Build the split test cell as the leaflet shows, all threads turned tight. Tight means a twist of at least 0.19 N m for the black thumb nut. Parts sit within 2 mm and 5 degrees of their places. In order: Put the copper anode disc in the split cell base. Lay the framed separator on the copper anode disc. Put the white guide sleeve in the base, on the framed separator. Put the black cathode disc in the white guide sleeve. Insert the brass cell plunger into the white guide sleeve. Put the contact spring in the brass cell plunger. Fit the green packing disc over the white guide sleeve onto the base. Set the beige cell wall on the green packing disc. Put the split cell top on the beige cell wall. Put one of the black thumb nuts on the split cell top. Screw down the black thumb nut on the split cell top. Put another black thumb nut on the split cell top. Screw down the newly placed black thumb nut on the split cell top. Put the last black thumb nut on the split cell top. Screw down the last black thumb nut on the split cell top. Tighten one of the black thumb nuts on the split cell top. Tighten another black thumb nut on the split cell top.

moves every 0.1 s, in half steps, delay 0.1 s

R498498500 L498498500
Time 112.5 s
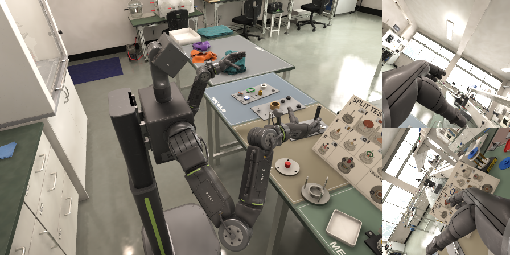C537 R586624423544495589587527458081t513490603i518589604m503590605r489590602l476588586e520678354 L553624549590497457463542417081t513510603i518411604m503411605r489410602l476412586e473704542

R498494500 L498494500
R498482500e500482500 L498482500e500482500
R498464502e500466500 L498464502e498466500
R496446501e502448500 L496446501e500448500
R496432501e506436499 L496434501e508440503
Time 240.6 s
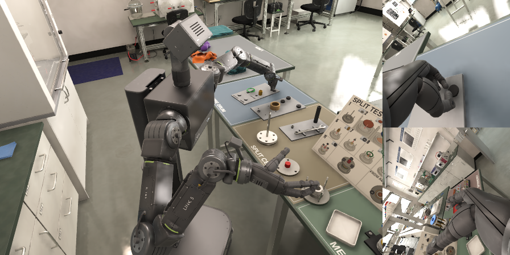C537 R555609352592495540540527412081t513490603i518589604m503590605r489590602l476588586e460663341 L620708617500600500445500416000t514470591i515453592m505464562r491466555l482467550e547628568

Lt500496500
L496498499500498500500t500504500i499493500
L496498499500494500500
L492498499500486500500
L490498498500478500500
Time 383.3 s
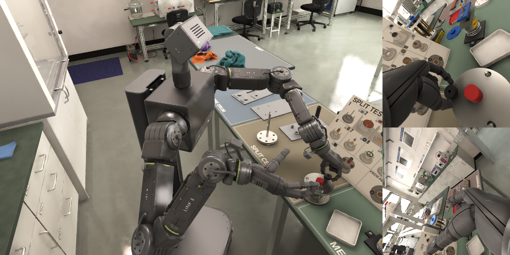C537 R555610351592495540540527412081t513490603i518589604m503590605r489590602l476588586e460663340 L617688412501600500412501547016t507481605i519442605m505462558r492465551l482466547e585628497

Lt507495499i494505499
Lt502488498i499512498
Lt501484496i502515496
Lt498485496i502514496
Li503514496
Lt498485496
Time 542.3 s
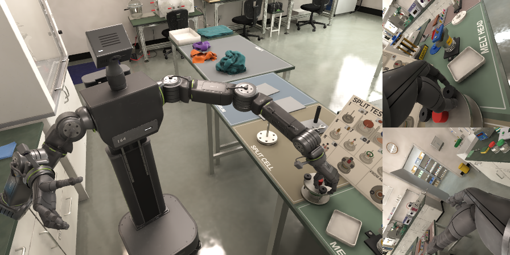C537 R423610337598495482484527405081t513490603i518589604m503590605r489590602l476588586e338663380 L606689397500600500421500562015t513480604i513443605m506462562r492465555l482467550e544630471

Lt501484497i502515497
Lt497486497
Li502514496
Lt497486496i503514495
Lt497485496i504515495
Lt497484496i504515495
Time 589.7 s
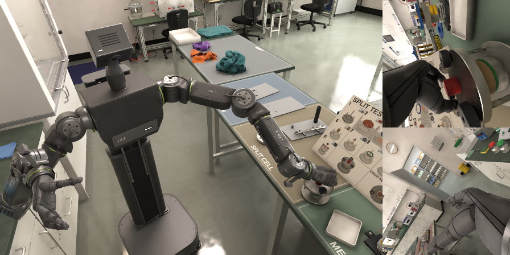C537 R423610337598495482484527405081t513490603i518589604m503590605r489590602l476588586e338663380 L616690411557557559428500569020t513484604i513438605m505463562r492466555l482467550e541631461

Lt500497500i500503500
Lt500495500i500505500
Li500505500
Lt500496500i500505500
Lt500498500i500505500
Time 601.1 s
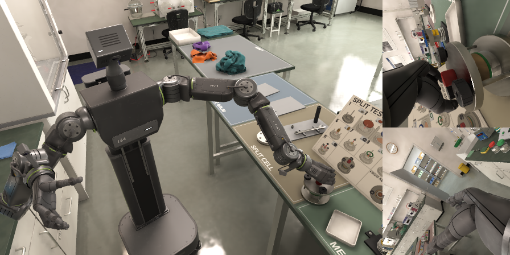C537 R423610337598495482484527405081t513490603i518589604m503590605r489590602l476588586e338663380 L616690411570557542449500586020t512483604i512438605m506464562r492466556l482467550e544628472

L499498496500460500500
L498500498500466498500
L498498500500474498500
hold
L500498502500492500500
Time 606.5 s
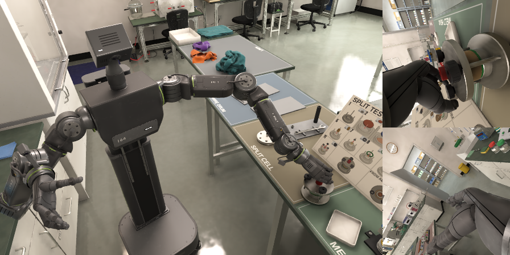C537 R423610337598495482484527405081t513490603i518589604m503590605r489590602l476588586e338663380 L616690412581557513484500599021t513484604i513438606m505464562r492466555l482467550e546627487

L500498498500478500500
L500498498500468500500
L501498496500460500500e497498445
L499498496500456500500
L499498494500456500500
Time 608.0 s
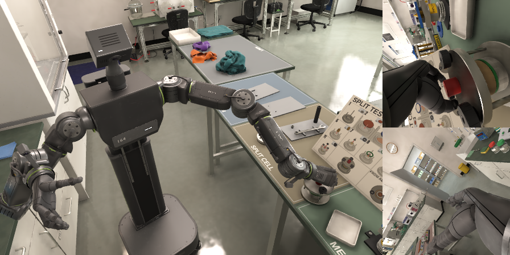C537 R423610337598495482484527405081t513490603i518589604m503590605r489590602l476588586e338663380 L616690411556557560427500568021t513484604i513438606m505464562r492466555l482467550e541631460

Lt500498500i500504500
Lt500495500i500506500
Li500506500
Lt500496500i500506500
Lt500496500i500506500
Lt500494499i501508498
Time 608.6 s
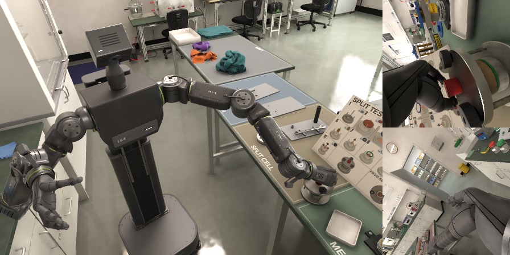C537 R423610337598495482484527405081t513490603i518589604m503590605r489590602l476588586e338663380 L616690411556557560427500568013t513479605i512444606m505464562r492466555l482467550e541631460

Lt502477492i504524490m500500498r500500498l500500499
Lt504463482i507536479m500500497l500500498
L497498504500502500500t505460478i508539475r500500497
L497498504500512500500t506459477i509540474m500500497l501500498
L495498503500524500500t505460477r500500498l501500498
L495498505500534500500i509541473m500500497r500500498
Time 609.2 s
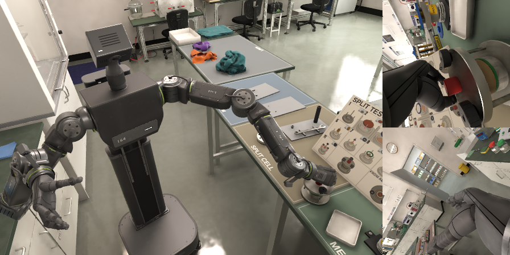C537 R423610337598495482484527405081t513490603i518589604m503590605r489590602l476588586e338663380 L616689411559557557430500572009t514476604i513445605m505463558r492466552l483467547e542630463

L497498506500538500500r500500498l500500498
L497498506500540500500e513480555
L497498506500540500500t504462479m500500498r500500498l500500498
L497498506498540500500
L497498506498538500500
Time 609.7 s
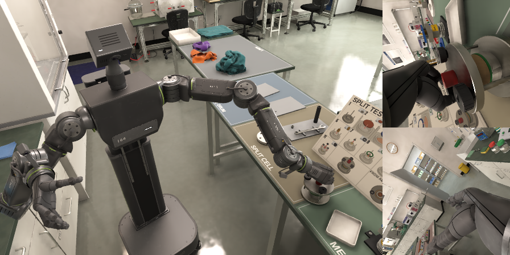C537 R423610337598495482484527405081t513490603i518589604m503590605r489590602l476588586e338663380 L616689411572557539453500588009t514475604i512444605m505463555r492467549l482467544e545627474

L497498508500538500500m500499498r500499499l500499499
L497498508500538500500
L497498508500540500500
L497498508500538500500i510544472r499499499l500499499
L497498506500528500500
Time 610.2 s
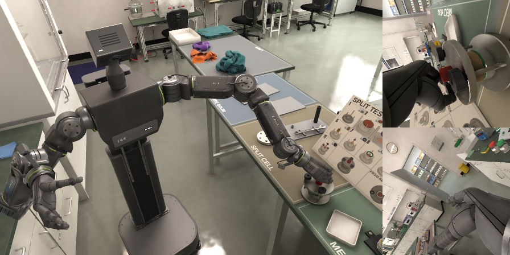C537 R423610337598495482484527405081t513490603i518589604m503590605r489590602l476588586e338663380 L616690411580557518478500598008t514473603i512443606m505462553r492466548l482466543e546626484

Lt503465480i510545471
hold
hold
Lt502467481i510546470r500499499
hold
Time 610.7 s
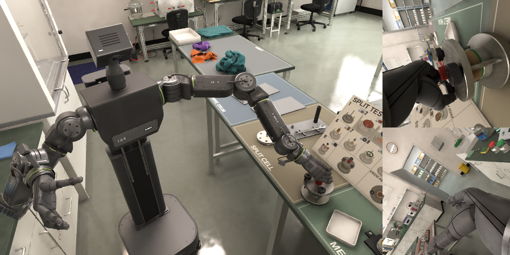C537 R423610337598495482484527405081t513490603i518589604m503590605r489590602l476588586e338663380 L616690411581557513484500599008t514472603i512442606m505462553r491465547l482465543e546626486

hold
Lt501482493i505527490
Lt501500500i500501500
Lt500501500i500499500r500501500
Lt500501500i500498500
Lt500501500i500499500
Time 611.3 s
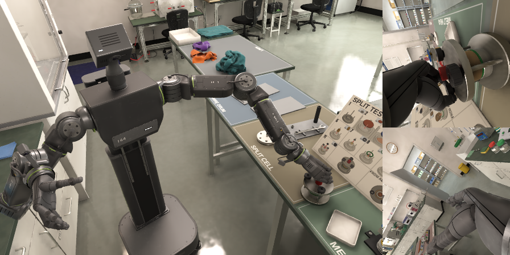C537 R423610337598495482484527405081t513490603i518589604m503590605r489590602l476588586e338663380 L616690412581557513484500599011t514474603i512439606m505462553r492465547l482465543e546626487

Lt500502500i500499500
Lt500509500i501496499m500501503r500500503l500501502
Lt499508501m500501506r500501503l500502505
Li501499500m500501506r500501506l500501503
Li500502500m500500505
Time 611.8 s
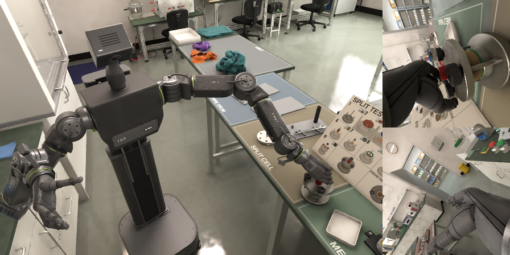C537 R423610337598495482484527405081t513490603i518589604m503590605r489590602l476588586e338663380 L616690412581557513484500599021t513483604i513435605m505464558r492466551l482467546e546626487

Lm500500504r500500502l501500501
Lr500500502
Li500501500
Lr500500502l500500501
Ll500500501
Ll500500501
Ll500500501
Ll500500501
Ll500500501
L498498500500494500500l500500501
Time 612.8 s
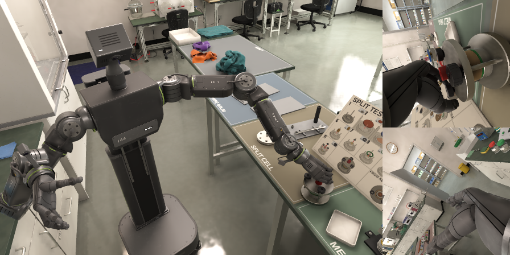C537 R423610337598495482484527405081t513490603i518589604m503590605r489590602l476588586e338663380 L616690412581557513484500599020t513483604i513438605m505464562r492466555l482467549e546626487

L498498498498488500500
L501498494498478500500
L501498492500468500500
L501498492500460500500e495498442
L499498492500456500500
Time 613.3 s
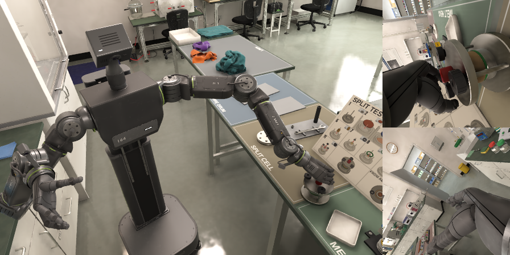C537 R423610337598495482484527405081t513490603i518589604m503590605r489590602l476588586e338663380 L616690411578557526469500595020t513483604i513438605m505464562r492466555l482467550e546627481

L499498494500458500500
L497498495500464500500
L498498498500474500500
hold
hold
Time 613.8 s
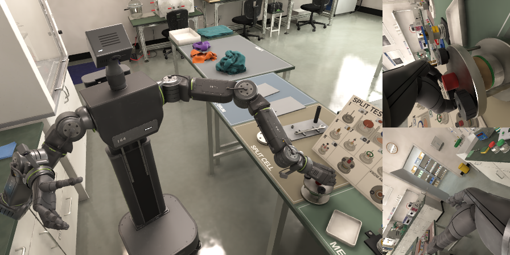C537 R423610337598495482484527405081t513490603i518589604m503590605r489590602l476588586e338663380 L616690410570557543447500585020t513483604i513438605m505464562r492466555l482467550e544628471

L498498502500498500500
hold
Lt499495500i500505500
hold
Li500505500
Lt500496500i500505500
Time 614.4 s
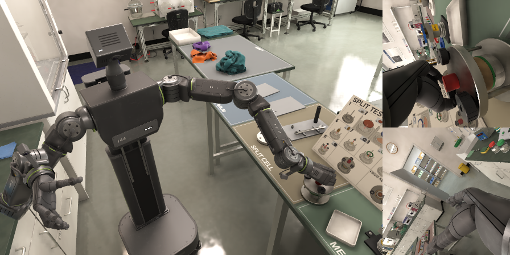C537 R423610337598495482484527405081t513490603i518589604m503590605r489590602l476588586e338663380 L616690410569557544446500584014t512480604i513442605m505464562r492466555l482467550e544628471

Lt500501500i500505500
Lt501492498i501508498
Lt503475492i504523491m500500498r500499498l501500499
Lt505462481i507535480m500500497r500500497l501500498
L497498504500506500500t506459477i508538476
L499498506500520500500t506459477m500500497r500500498l500500498
L499498508500532500500i508538476r500500498l500500498
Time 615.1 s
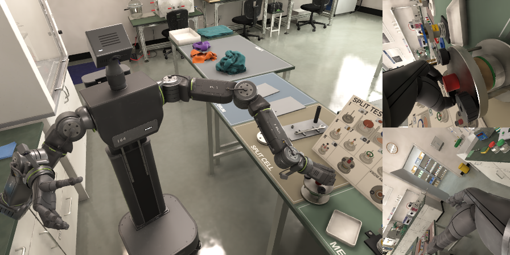C537 R423610337598495482484527405081t513490603i518589604m503590605r489590602l476588586e338663380 L615689410570557543448500585009t513476604i513445605m506464559r492466553l482467548e544628472

L501498508500540500500m500500497r500500498
L501500508500542500500r500500498l500499498
L501500506500544500500
L497498506500536500500t504462478i509540475m500500498r500500498l500499498
hold
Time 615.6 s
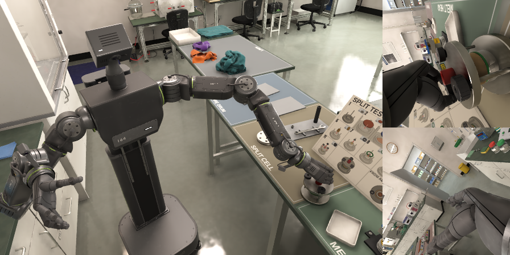C537 R423609337598495482484527405081t513490603i518589604m503590605r489590602l476588586e338663380 L616689411579557522473500596008t515475604i512444605m506464556r492466550l482466545e546627483

hold
L500500500498504500500t502463479i509541474m500499498r500499499l500499499
hold
hold
hold
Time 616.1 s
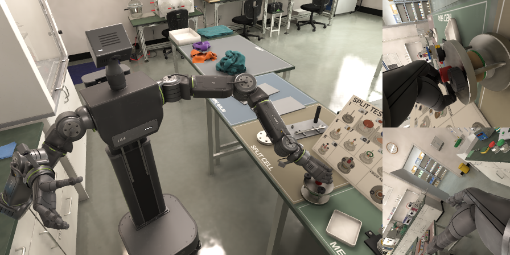C537 R423610337598495482484527405081t513490603i518589604m503590605r489590602l476588586e338663380 L616690411580557517479500598009t514474603i512443605m506463553r492465548l482465543e546627484

L500500502500500500500t503464480r499499499
hold
hold
hold
L500498502500500500500
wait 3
Lt501465481i508541475r500499500
Lt500482493i504522492
Lt501500500i499500500r500501500
Lt500501500i499499500r500501500
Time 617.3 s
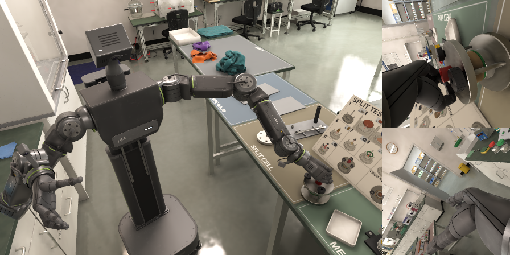C537 R423610337598495482484527405081t513490603i518589604m503590605r489590602l476588586e338663380 L616689411580557518479500598010t514475603i513442605m506463553r491464547l482465543e546627484

Lt500501500i500499500
Lt499502500i500499500
Lt499503500i500498500
Lt499508500i500495499m500501504r500500501l500500502
Lt499506501i500496500m500500505r500501505l500502504
Li500499500m500500505l500501503
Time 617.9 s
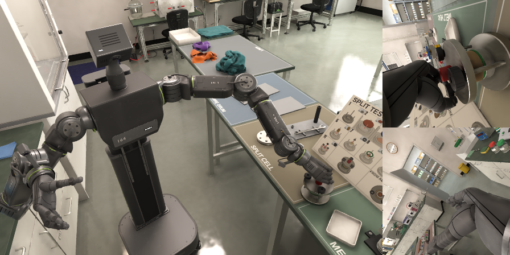C537 R423610337598495482484527405081t513490603i518589604m503590605r489590602l476588586e338663380 L616690411580557517479500598018t514481604i512437605m506463555r491465548l482465544e546627485

Li500502500m500500505l501502504
Lm500500504r500500502
Lm500500503r500500502
Ll500500502
Lr500500502
hold
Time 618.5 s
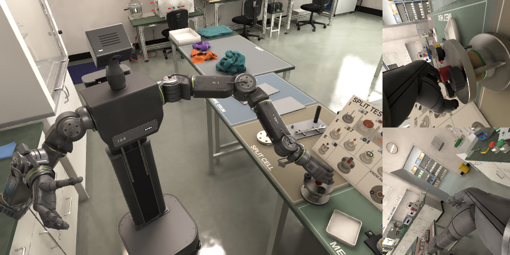C537 R423610337598495482484527405081t513490603i518589604m503590605r489590602l476588586e338663380 L616690411580557517479500598020t513483604i512438605m506463562r491466555l482467550e546627485

hold
L498498500500496500500
L499498496498492500500
L499498496498482500500
L499498496500472498500
L501498496500464498500
L501498496500460498500
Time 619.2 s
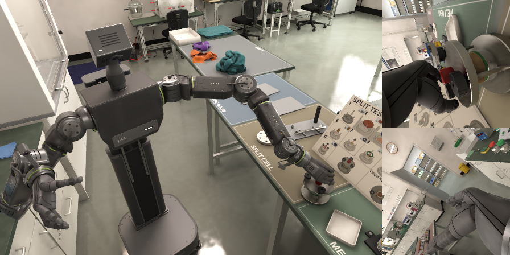C537 R423610337598495482484527405081t513490603i518589604m503590605r489590602l476588586e338663380 L616690411578557526469500595020t513483604i512438605m506463562r491466555l482467550e546627480

L501498496500458500500
L501498496500458500500
L499498496500462500500
L498498498500468500500
L498498500500478500500
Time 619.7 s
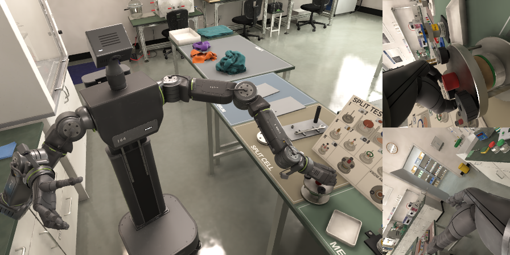C537 R423610337598495482484527405081t513490603i518589604m503590605r489590602l476588586e338663380 L616690410567557547443500582020t513483604i512438605m506463562r491466555l482467550e543630469

hold
L498498502500494500500
hold
hold
Lt499497500i500502500
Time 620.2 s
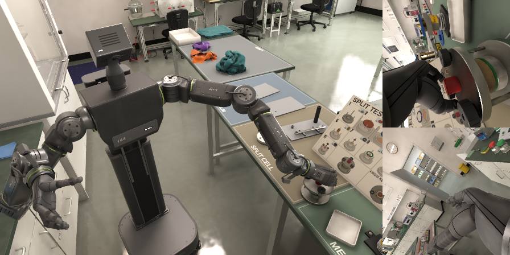C537 R423610337598495482484527405081t513490603i518589604m503590605r489590602l476588586e338663380 L616690410563557552436500577020t513483604i512438605m506463562r491466555l482467550e543630466

Lt499495500i500505500
Lt500495500
Lt500496500i500505500
Lt500496500i500505500
Lt500501500i500503500
Lt502484495i503515495m500500499r500500499l501500499
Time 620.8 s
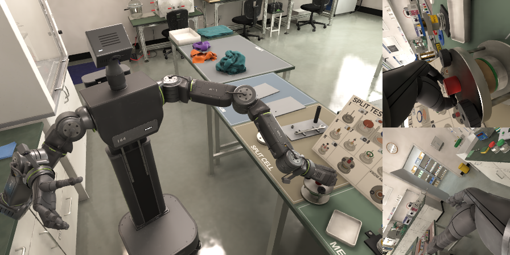C537 R423610337598495482484527405081t513490603i518589604m503590605r489590602l476588586e338663380 L616690410563557552436500577013t512479605i512444606m506463562r491466555l482467550e543630466

Lt504469486i506530486m500500497r500500497l501500498
L500498502500502500500t506459477i508538476
L498498502500514500500m500500497l501500498
L497498504500528500500t505460477i508538476m500500497r500500498l501500498e511488532
L497498506500538498500r500500498
L497498506500542500500m500500497r500500498l500500498
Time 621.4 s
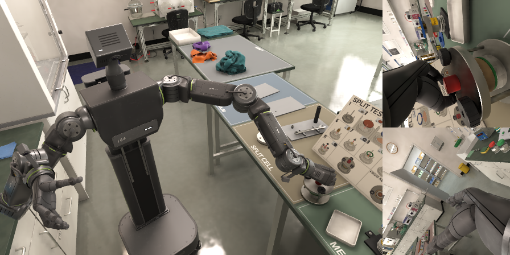C537 R423610337598495482484527405081t513490603i518589604m503590605r489590602l476588586e338663380 L616689410568557546443500582009t514476604i513445605m506463557r492466552l483467547e544629471

L497498506500542500500
L497498506500544500500t504461478i508539476m500500498r500500498l500500498
L499498506498544500500
L499498506498542500500m500499498r500499498l500499498
L499498504500530500500
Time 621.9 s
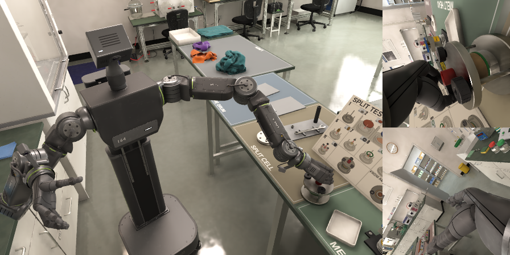C537 R423609337598495482484527405081t513490603i518589604m503590605r489590602l476588586e338663380 L616689411578557525470500595009t514475604i513444605m506463554r492466549l482467545e546627482

L500500502500518500500
hold
L498498502t504463479i509541475r500499499l500499499
hold
L498498502
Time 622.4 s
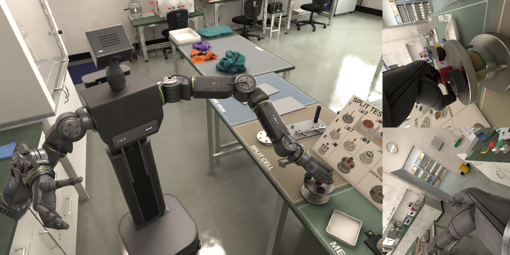C537 R423610337598495482484527405081t513490603i518589604m503590605r489590602l476588586e338663380 L616690411580557516480500598008t514473603i512442605m506462553r492465548l482466543e546627485

hold
Lt503465480i509542474r499499500
hold
hold
Lt501480492i504525491
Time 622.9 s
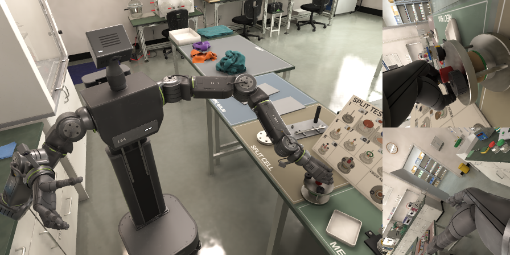C537 R423610337598495482484527405081t513490603i518589604m503590605r489590602l476588586e338663380 L616690411580557516480500598008t514473603i512442605m506462553r491464547l482465543e546627485

Lt501500500i499500500r501500500
Lt500501500i500499500
Lt500501500i500499500
Lt500502500i500499500
Lt500502500i500498500
Lt500509500i501495499m500501503r500502502l500501503
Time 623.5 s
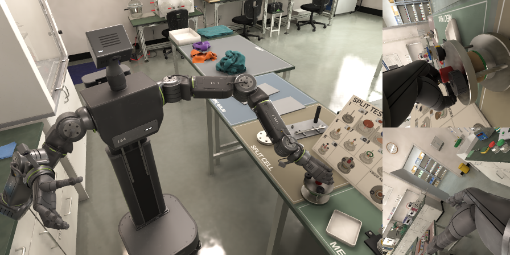C537 R423610337598495482484527405081t513490603i518589604m503590605r489590602l476588586e338663380 L616690411580557516480500598013t514476604i512439605m506462553r492464547l482465543e546627485

Lt499508501i501496500m500500505r499501503
Lt499505501i500499500m500500505r500502504l500501505
Li500502500m499500505r500501505
Li500503500m499501504
Lm500501504r500499503l500500501
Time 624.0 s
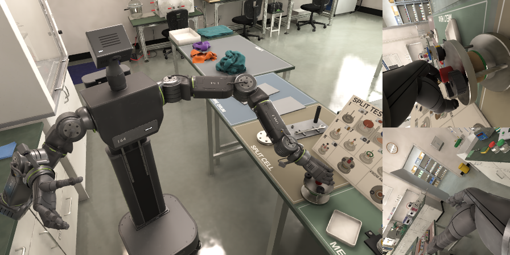C537 R423610337598495482484527405081t513490603i518589604m503590605r489590602l476588586e338663380 L616690411580557516480500598021t513483605i512436605m505463559r492466553l482467548e546627485

Lm500500502r500500502l501501502
Lm500500501
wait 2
L498498500500494500500
L498498498500490500500
L499498496500480500500
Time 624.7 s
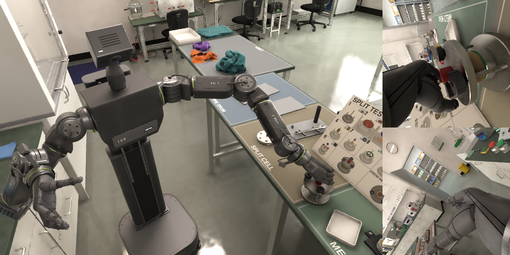C537 R423610337598495482484527405081t513490603i518589604m503590605r489590602l476588586e338663380 L616690411580557517479500598020t513483605i513438605m505464562r492467555l482468550e546627484

L499498494500470500500e497500453
L501498494500464500500
L501498492500460500500
L499498494500462500500
L499498496500468500500
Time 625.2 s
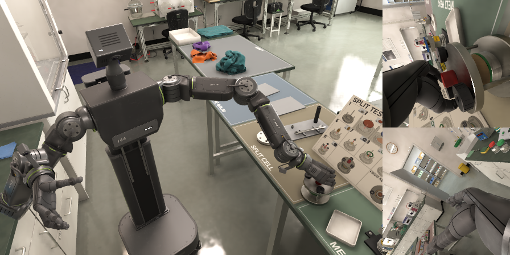C537 R423610337598495482484527405081t513490603i518589604m503590605r489590602l476588586e338663380 L616690410574557534458500591020t513483605i513438605m505464562r492467555l482468550e545628475

L498498500500478500500
L498498500500488500500
L498498502500494498500
hold
hold
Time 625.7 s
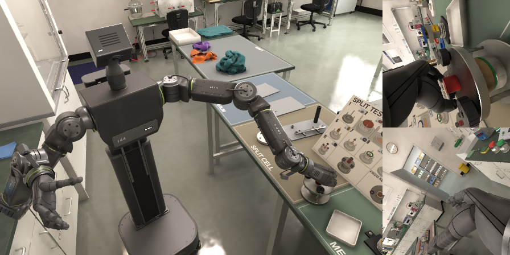C537 R423610337598495482484527405081t513490603i518589604m503590605r489590602l476588586e338663380 L616690409569557544447500585020t513483605i513438605m505464562r492467555l482468550e544629470

L500498502500500500500t500497500i500502500
Lt500495500i500505500
Lt500495500
Lt500495500i500505500
Lt500495500i500505500
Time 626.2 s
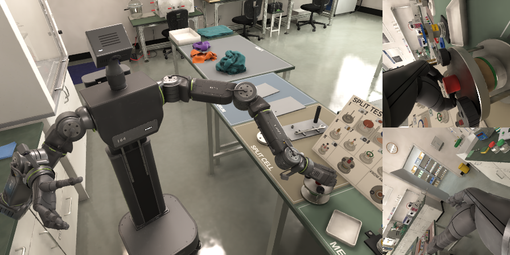C537 R423610337598495482484527405081t513490603i518589604m503590605r489590602l476588586e338663380 L616690410569557544446500584014t513479605i513442605m505464562r492467555l482468550e544629470

Lt499500500i500503500
Lt501484495i502516495m500500499r500500499l500499499
Lt503468486i505530486m500500497r500500498l500500498
L498498502500502500500t506458476i508539476r500500497
L496498501500514500500m500500497l501500498
L494498501500526500500i508539476m500500497r500500498l501500498
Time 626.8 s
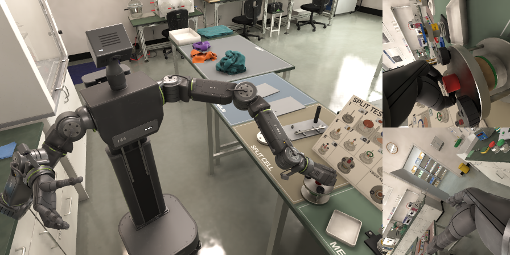C537 R423610337598495482484527405081t513490603i518589604m503590605r489590602l476588586e338663380 L617690410569557544446500584009t513475604i513445605m505463560r492467553l482467548e544629471

L493498503500538500500r500500498
L493498503500542500500m500500497r500500498l500500498
L493498503498544500500e506490550
L495498503498542500500t504464479i509542474m500500498r500500498l500500498
L495498503500530500500
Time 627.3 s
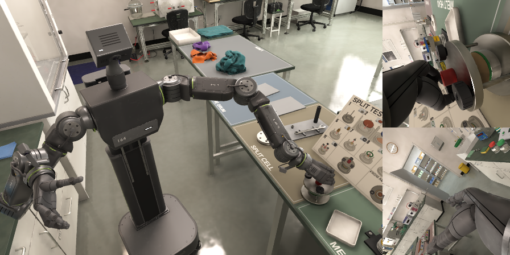C537 R423609337598495482484527405081t513490603i518589604m503590605r489590602l476588586e338663380 L617690410579557525470500595007t515472603i512442605m505463555r492467550l483467545e546627481

Lt503466481i510544473m500499498r499499498l500499499
hold
hold
hold
Lt501481492i505529489
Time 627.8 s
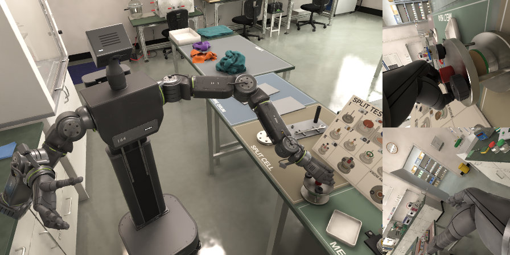C537 R423610337598495482484527405081t513490603i518589604m503590605r489590602l476588586e338663380 L616690410580557517480500598006t515470603i512441605m505462553r491466548l482466544e546627483

Lt500499500i500503500
Lt500501500i500499500
L497498504t500501500i499499500
Lt500502499i500499499
Lt500502500i500499500
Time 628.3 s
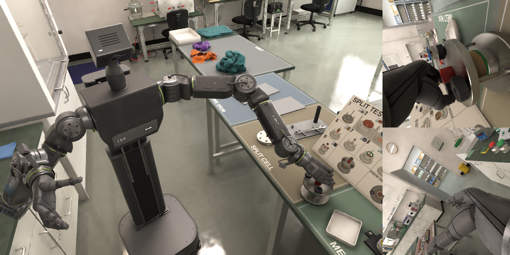C537 R423610337598495482484527405081t513490603i518589604m503590605r489590602l476588586e338663380 L616690410581557517480500598010t515472603i512437606m505462553r491466548l482466544e546627483

Lt499509501i500497500m500501503r500500502l500500501
Lt499509502i501497500m500500505r500500503l500502502
Lt499508501m500500505l500501504
Lt499504501i501501500m500500505
Lt499502500i500503500m500500504r500500502
